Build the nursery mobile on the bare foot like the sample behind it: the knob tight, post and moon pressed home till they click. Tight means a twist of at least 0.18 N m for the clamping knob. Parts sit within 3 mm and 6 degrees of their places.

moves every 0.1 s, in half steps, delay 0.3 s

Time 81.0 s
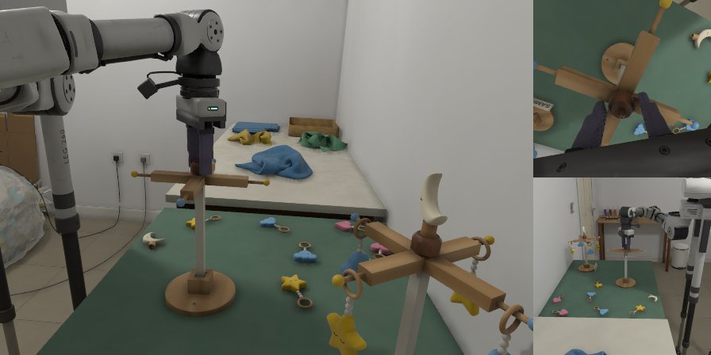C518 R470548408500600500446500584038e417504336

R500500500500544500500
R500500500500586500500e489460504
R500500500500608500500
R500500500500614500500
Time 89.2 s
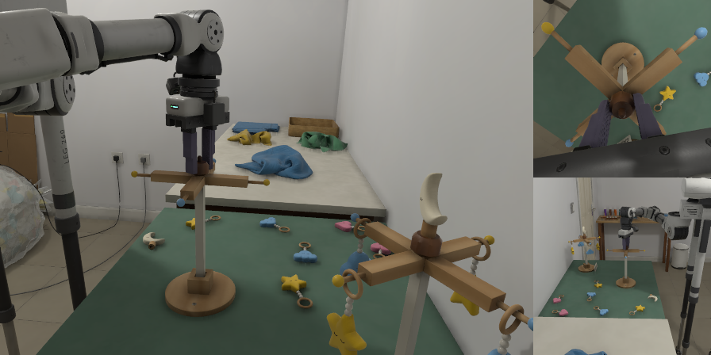C518 R470548408500600500559501581031e417504336

R502500500500614498500
R500500500500616500500
R500500500500614498500
R500500500498614498500
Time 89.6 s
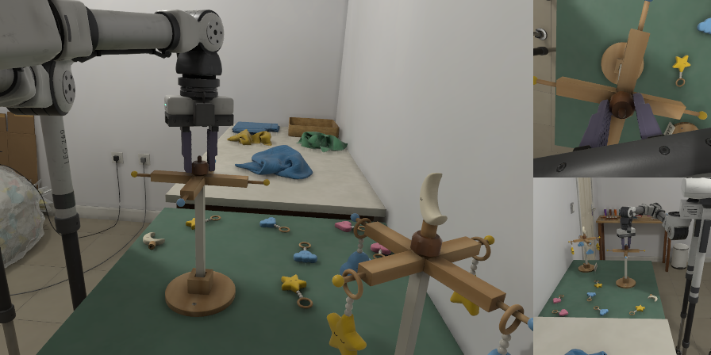C518 R470548408500600500598500520031e414496337

R500500500498614500500
R500500500500616500500e491472506
R500500500500616498500e495486505
R500500500498614498500e500504498
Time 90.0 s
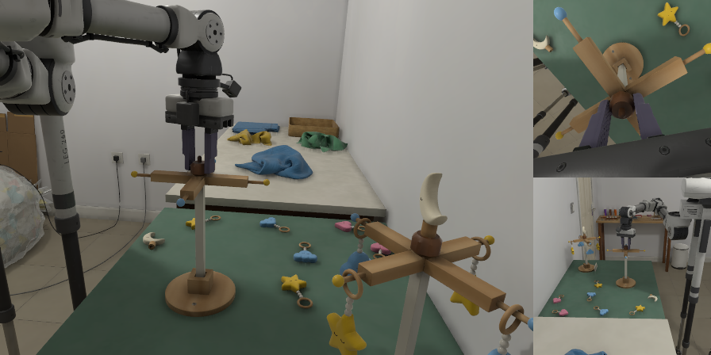C518 R470548408499600500582500443031e412486339

R500500500498614498500e500498500
R500500500498614500500e504506499
R500500500498614500500e500496500
R500500500498614500500e502504498
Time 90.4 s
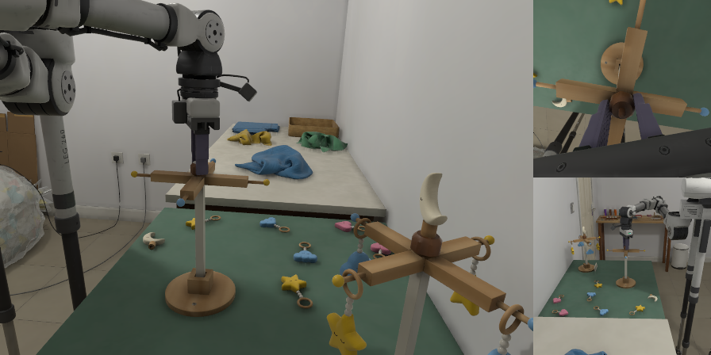C518 R470548408500600500516500401031e411485339

R500500500498616500500e502494502
R500500500500616500500e500494502
R500500500500614500500e500494502
R500500502500614500500e500500500
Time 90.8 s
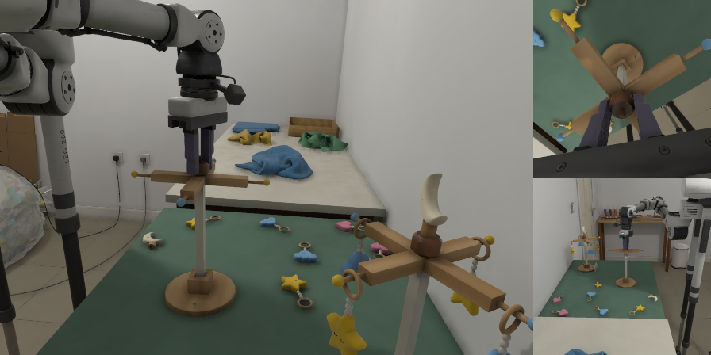C518 R470548408500600500440500420031e411486339

R500500502498616500500e502502498
R500500500498618500500
R500500500500594500500
R500500498500550500500
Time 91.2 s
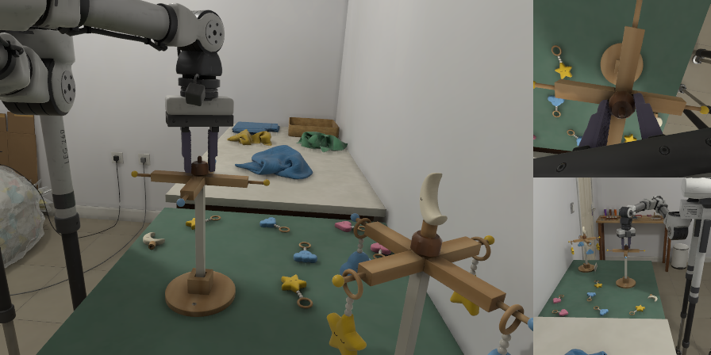C518 R470548408500600500401500486032e411485339

hold
R500500500500504500500
R500500500
hold
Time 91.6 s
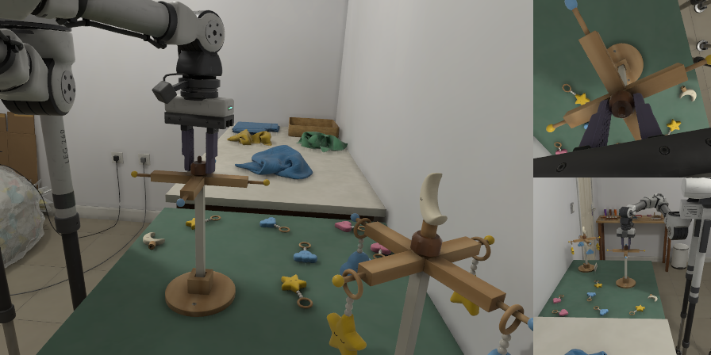C518 R470548408499600500404499527031e410481341

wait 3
R500502500
hold
hold
R500502498500502500515
hold
hold
R500502500
hold
hold
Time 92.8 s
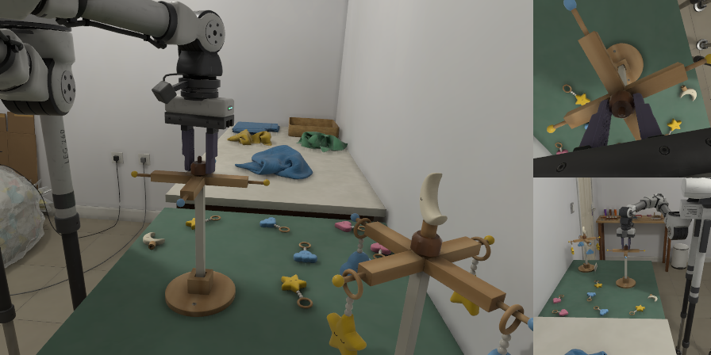C518 R470548408499600500404499528033e410481341

R500482500
R500454500e491490502
R500436500e491484504
R500440500
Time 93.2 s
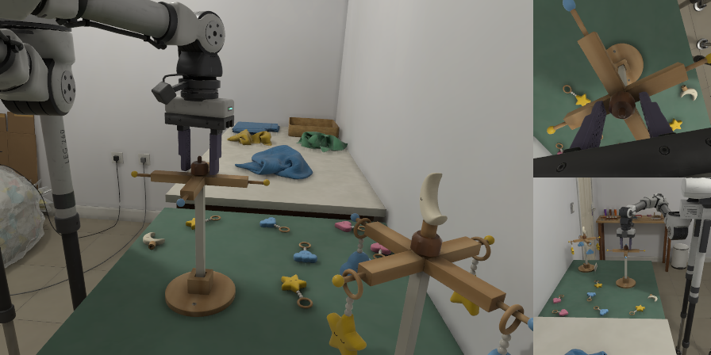C518 R470547408499600500404500528046e410480341

R500458500
R500480500
hold
R500500500
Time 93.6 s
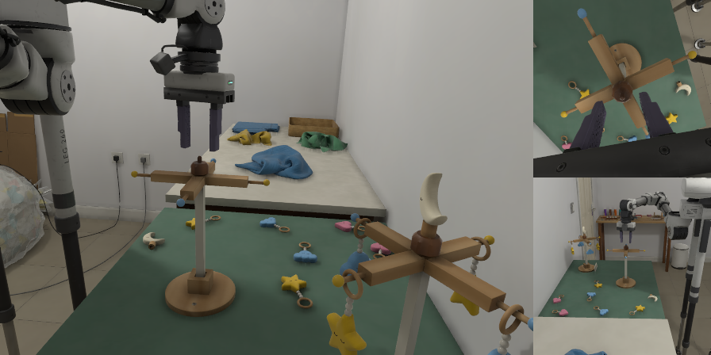C518 R470536408500600500404500528046e409477342

hold
R509486504500500500512
R525458509
R549454520e554496514
R575478535e592518518
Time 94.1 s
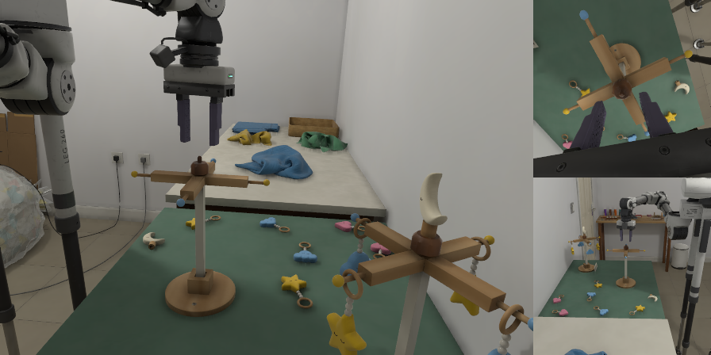C518 R471534408499600500404500528046e409476342

R591514548e610520529
R591538558e608512541
R582550563496498501500
R572556561489494506500
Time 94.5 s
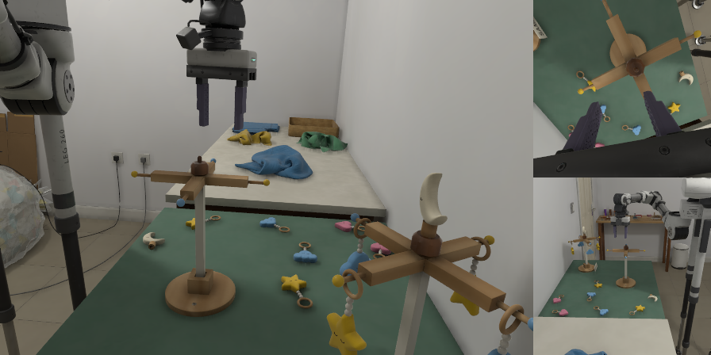C518 R484530414499600500404499528058e425477347

R564558559480492510500
R557558556473488515500
R552556557468486516500
R550558558468484516500
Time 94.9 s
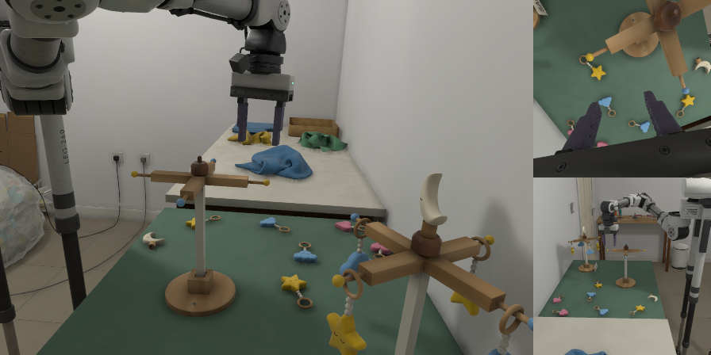C518 R499540427494600493403496525058e447478360

R551562565469484514500
R550566567469486512500
R550568571470486508500
R548568570472488507500
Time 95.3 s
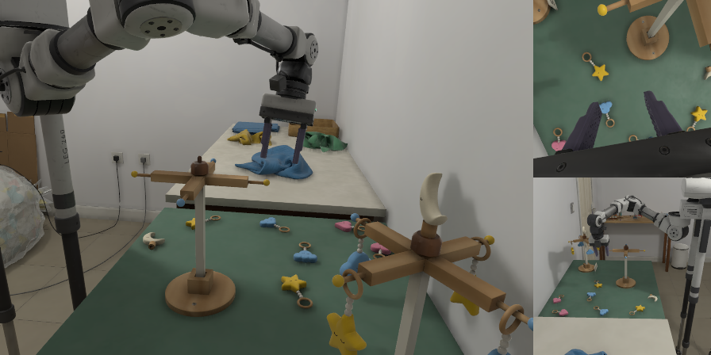C518 R510552439485594470402489517058e467482383

R544570569473488505500e545554635
R542572569473490501500e531552636
R540576569474490497500e521560636
R539580564474492495500
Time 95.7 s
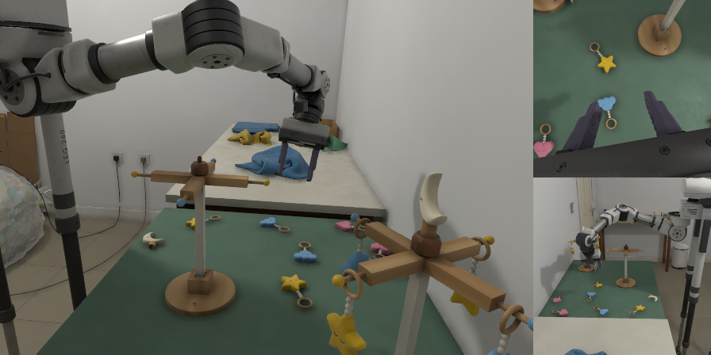C518 R519566453483585450402486511058e480493410

R534586555473494491500
R528592544472496485500
R520588524479498484500
R510574502486498487500
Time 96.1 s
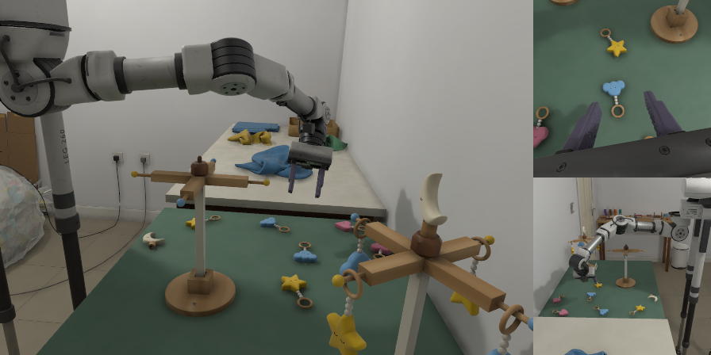C518 R526582466488574434401490508058e482507438

R504548491493500493500
R501524494
R500506498
hold
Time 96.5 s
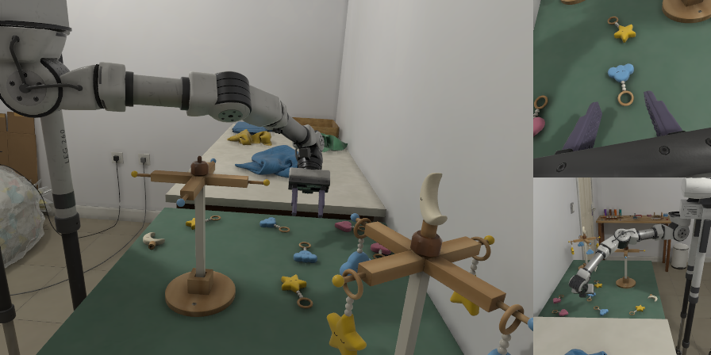C518 R529597469494567426400500508058e479520449

hold
R497524485
R495548471
R495558462
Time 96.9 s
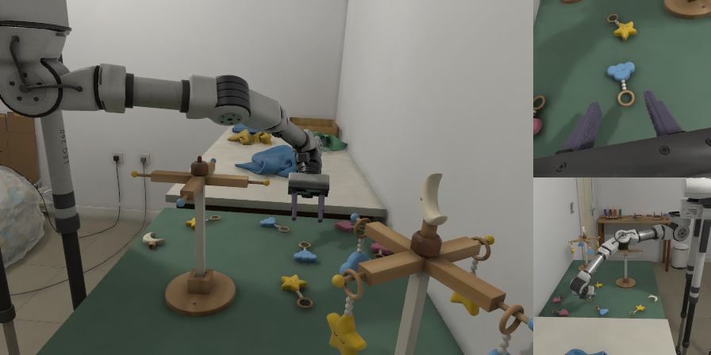C518 R529598468494567426400500508058e479520449

R496550467
R495542473
R496534479
R500520488
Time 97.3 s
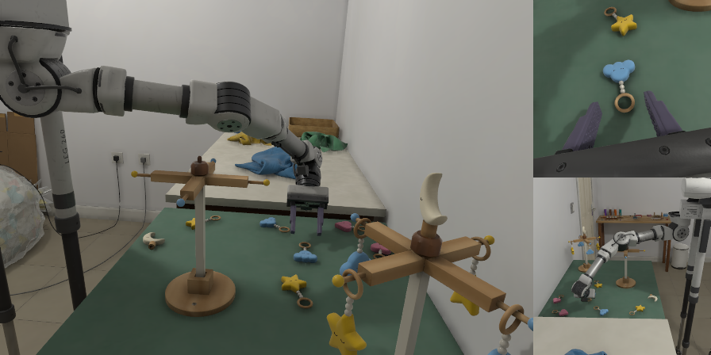C518 R528607462494567426400500508058e480524445

hold
hold
R500500500500500500460
R500500500500500500460
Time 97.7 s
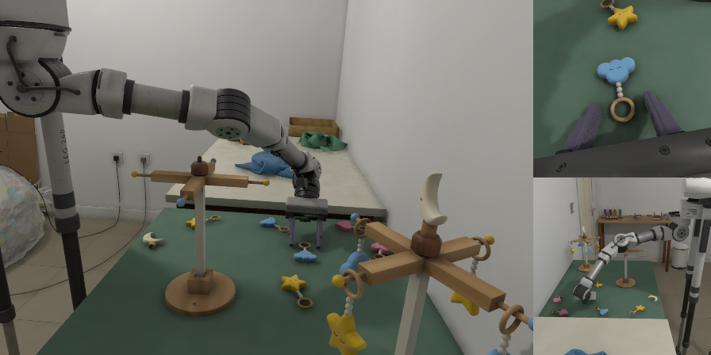C518 R528612459494567426400500508058e480527444

R500500500500500500460
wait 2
R500500500500500500460
R500500500500500500469
hold
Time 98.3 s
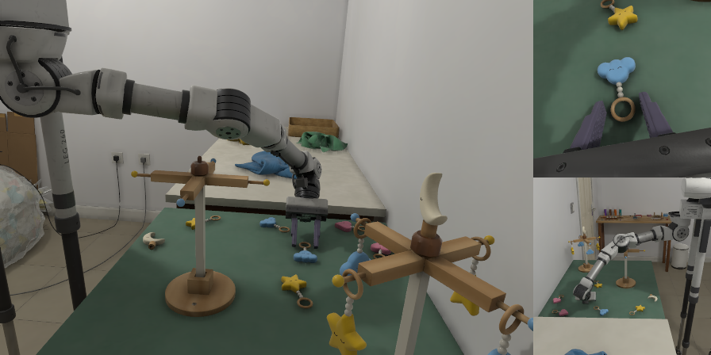C518 R528612459494567426400500508032e480527444

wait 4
R493466495
R485434491501496504500
R482422488502490513500
R481438490501482525500
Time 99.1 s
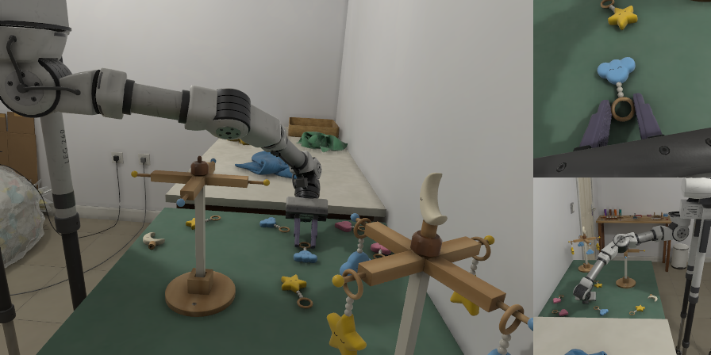C518 R527610459494567426400500508031e480525442

R485454491502478531500
R487464491502476533500
R487470491502476533500
R487474493502476531500
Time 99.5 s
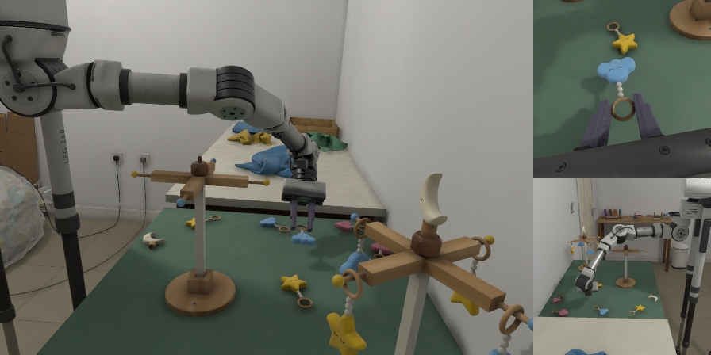C518 R524597457494567426401486496031e482514435

R487476493504476531500
R487474493504476531500
R487472495504476531500
R485474495504476531500
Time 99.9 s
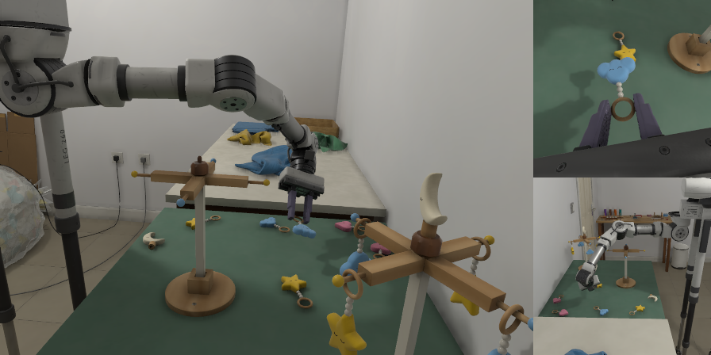C518 R521591455491567426409465479031e483509431

R485474493505474529500
R483474493505474529500
R483472495505474529500
R482472497504476531500
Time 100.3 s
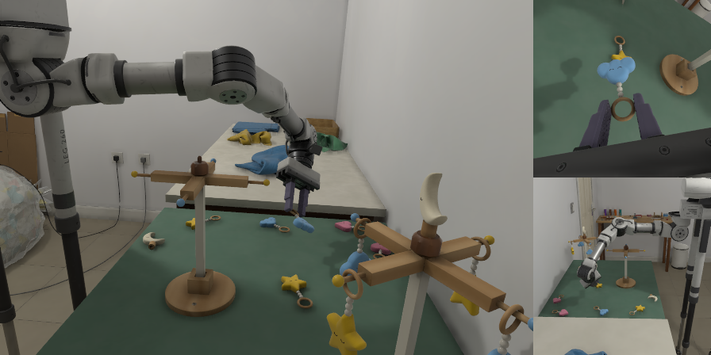C518 R518586454490567426424447462031e483505428

R480474496504476531500
R478474496505474529500e494468489
R478472496507474530500e491454494
R478472498507474530500
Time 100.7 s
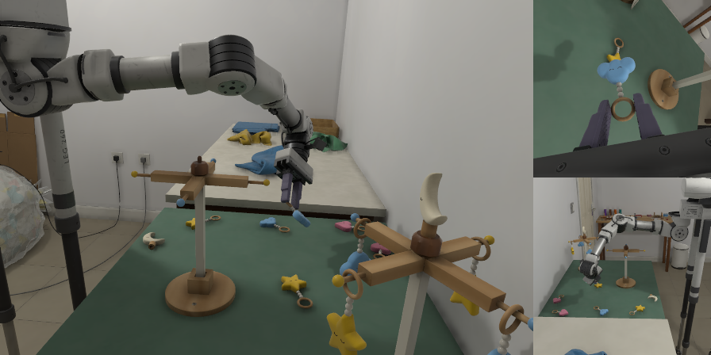C518 R515580453489567427445434449031e482501424

R478474496507476530500
R476476497507474530500
R476474497507474530500
R474472499507474528500
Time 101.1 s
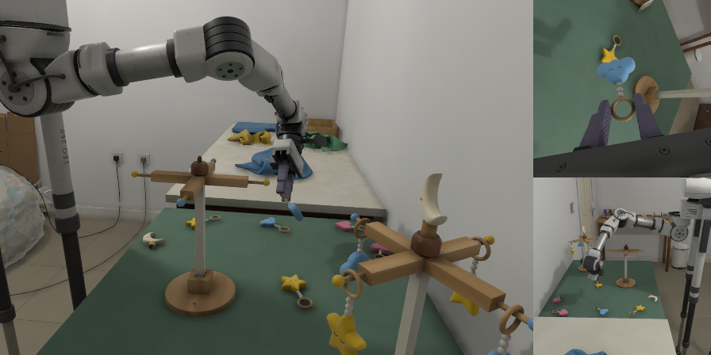C518 R510575452489568427470428437031e481494422

R474474499507474528500
R474476499507474528500
R472474499507474530500
R471474501507472528500
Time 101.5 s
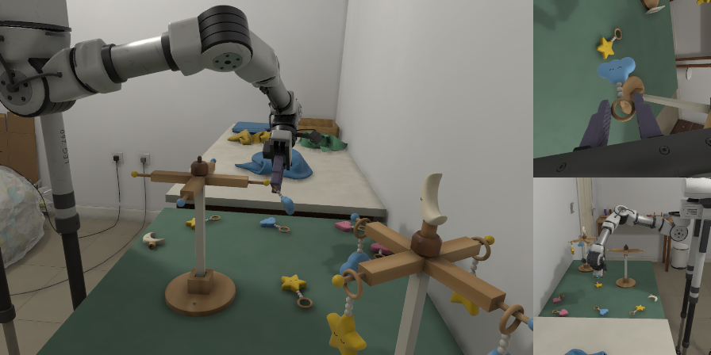C518 R505569452489569429497428431031e480490418

R471474501505472527500
R469476500505472527500
R469476500507474528500
R469476502507472528500
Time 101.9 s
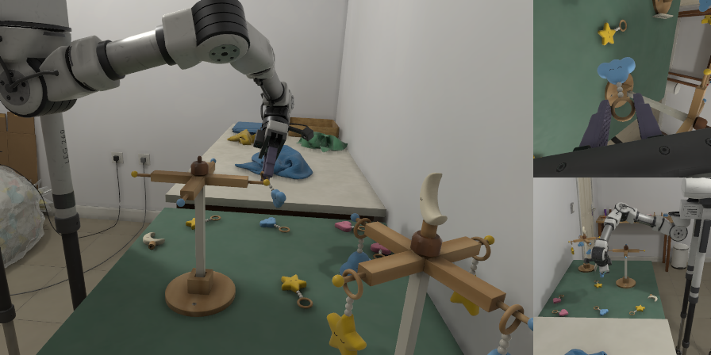C518 R499564452489570429525433430031e478486415

R469478502507472528500
R469480500507472528500
R469480500507472526500
R469480500505472525500
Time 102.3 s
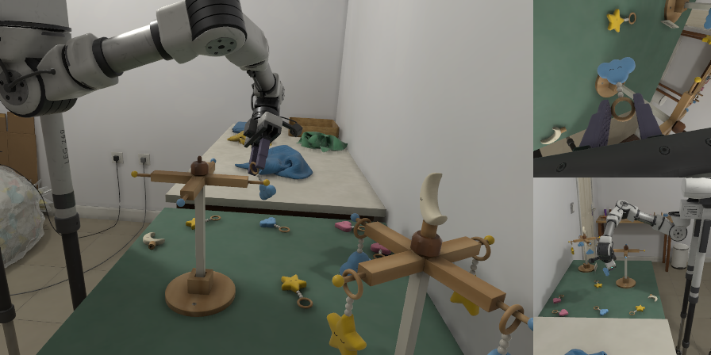C518 R493559452489571430551444435031e477484411

R469480500505470525500
R469482500505470525500
R469484500505470525500
R470486498505470525500
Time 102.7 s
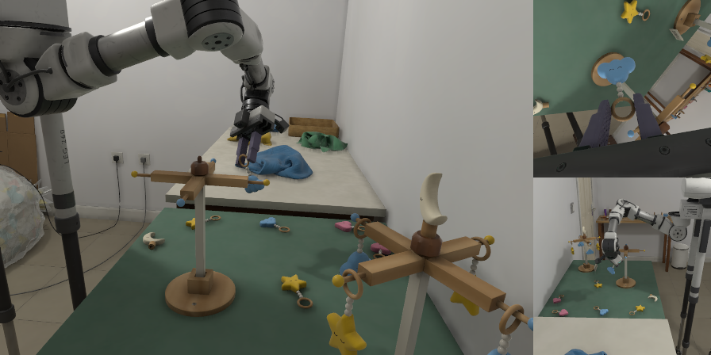C518 R487555452491572431572458446031e476482408

R472490497505470525500
R473490495505470525500
R475492493503470525500e495494485
R475494493504470523500e489476494
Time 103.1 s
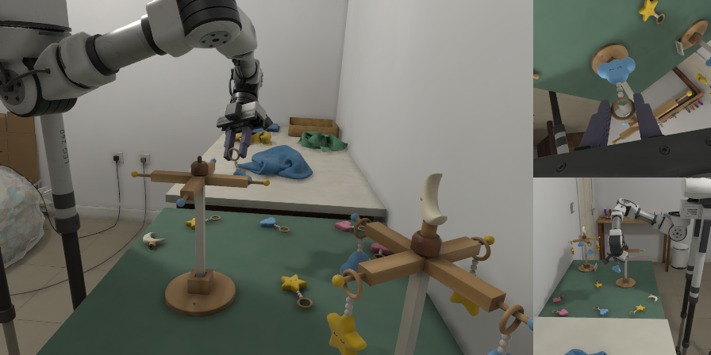C518 R481552451493573432589474462031e475482405

R476500489504470523500e487476491
R477502483504470521500
R480508476503476517500
R485512473502484513500
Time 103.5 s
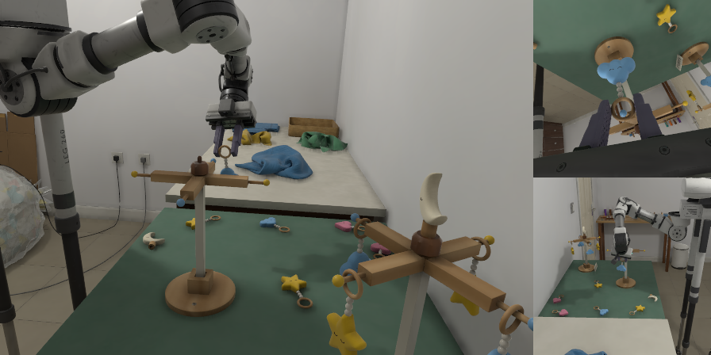C518 R475551450495574433598490482031e473479403

R489510482
R495504493500498502500
hold
hold
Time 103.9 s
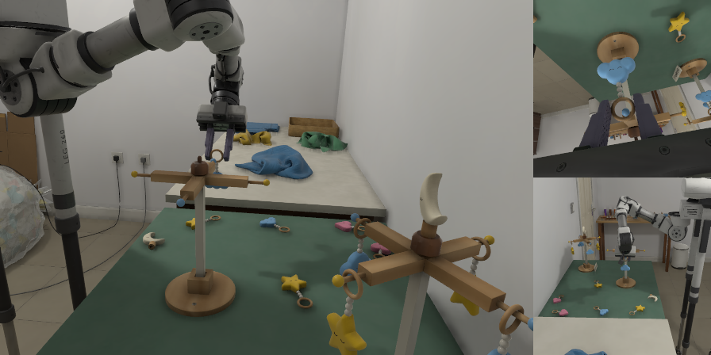C518 R472553445497575433600500495031e472480398

R501502484
R500504467
R500504457
R500502459
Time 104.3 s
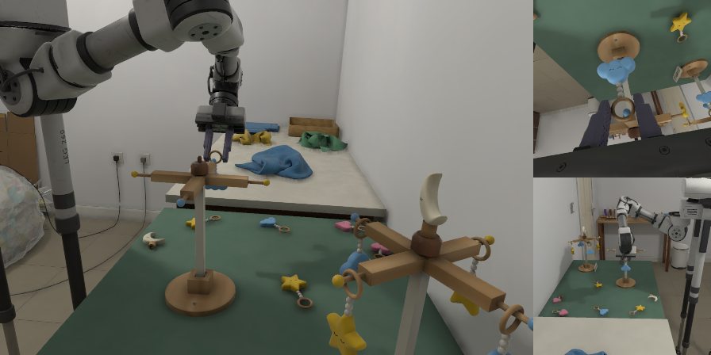C518 R472553444497574433600500495031e472479397

R499500463
R498502469
R498508479
R500514492
